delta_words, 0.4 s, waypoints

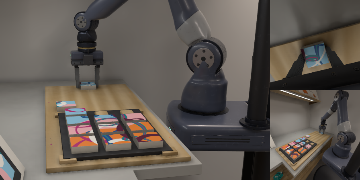R -165 312 1294, 1 100 -1, 97 0 26, 57. Camera 338, 1 25 97, 100 -2 0

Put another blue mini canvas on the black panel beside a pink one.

R right 1 up 6 close 12
